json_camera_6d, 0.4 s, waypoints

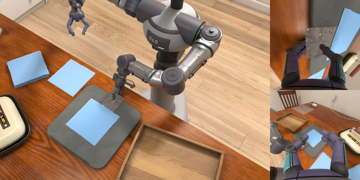R -212 -215 997, 12 96 -25, -98 8 -20, 26, tips 0 -19 96, 8 18 97, -8 18 97. L -85 28 1181, -29 85 45, -49 27 -83, 20, tips 0 15 97, 8 -17 97, -8 -17 97. Camera 1011, -1 -57 -82
{"right": {"position": [-0.212, -0.215, 0.997], "rotation": [0.169, -0.270, -0.948, -0.978, 0.075, -0.196], "gripper": 0.026, "thumb": [0.000, -0.019, 0.096], "index": [0.008, 0.018, 0.097], "middle": [-0.008, 0.018, 0.097]}, "left": {"position": [-0.085, 0.028, 1.181], "rotation": [0.824, 0.458, -0.333, -0.487, 0.273, -0.830], "gripper": 0.020, "thumb": [0.000, 0.015, 0.097], "index": [0.008, -0.017, 0.097], "middle": [-0.008, -0.017, 0.097]}}

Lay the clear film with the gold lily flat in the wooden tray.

{"right": {"position": [-0.212, -0.216, 0.997], "rotation": [0.169, -0.270, -0.948, -0.978, 0.075, -0.196], "gripper": 0.026, "thumb": [0.000, -0.019, 0.096], "index": [0.008, 0.018, 0.096], "middle": [-0.008, 0.018, 0.096]}, "left": {"position": [-0.083, 0.024, 1.182], "rotation": [0.827, 0.457, -0.327, -0.482, 0.279, -0.831], "gripper": 0.003, "thumb": [0.000, 0.006, 0.096], "index": [0.008, -0.008, 0.097], "middle": [-0.008, -0.008, 0.097]}}
